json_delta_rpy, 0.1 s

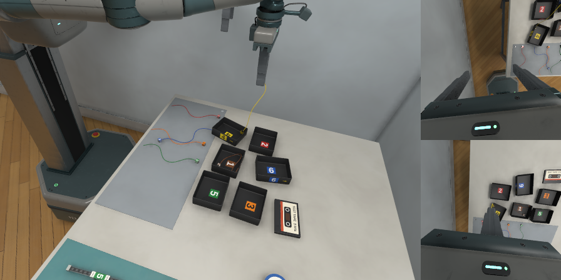R 830 -150 1011, 8 1 -100, -16 -99 -3, 0. L 683 107 1084, 0 0 -100, 0 -100 0, 128. Camera 779 -852 1397, -9 72 -69, 98 19 7

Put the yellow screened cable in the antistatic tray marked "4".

{"right": {"position": {"x": -4.7, "y": -1.9, "z": -4.6}, "rotation": {"roll": 0.0, "pitch": 1.3, "yaw": 0.0}}, "left": {"position": {"x": 0.0, "y": 0.1, "z": 0.0}}}
